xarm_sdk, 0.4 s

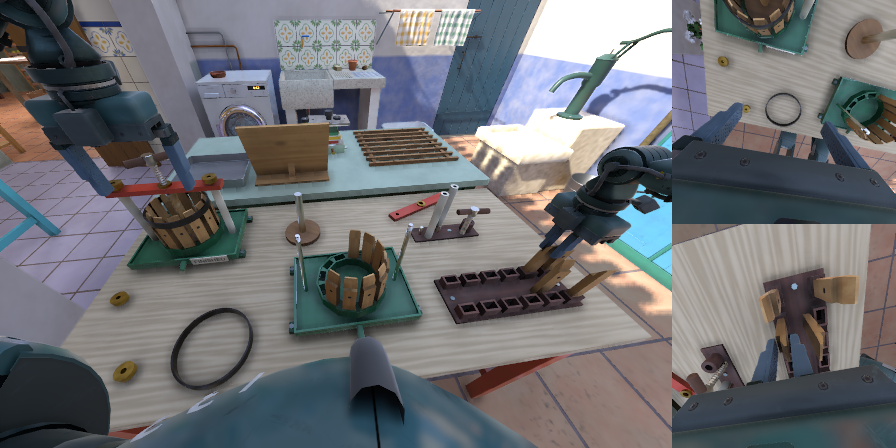R 508 -441 118, -1 0 -100, -96 -27 1, 19. L 369 337 319, -2 1 -100, 26 -96 -1, 110. Base. Head 7 43. Camera 112 10 509, 73 9 -68, 12 -99 0
right.set_servo_cartesian([508.2, -440.8, 117.7, 179.4, 0.0, -74.5])
right.set_gripper_position(146)
left.set_servo_cartesian([368.8, 337.4, 319.4, -179.1, 0.8, 15.3])
left.set_gripper_position(850)
base.move(0.0, 0.0, 0.0)
head.move(7.1, 42.9)

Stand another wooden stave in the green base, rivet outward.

right.set_servo_cartesian([508.1, -440.6, 118.8, 179.4, -0.2, -74.5])
right.set_gripper_position(0)
left.set_servo_cartesian([368.5, 337.6, 319.4, -179.1, 0.8, 15.3])
base.move(-0.1, -0.1, 0.0)
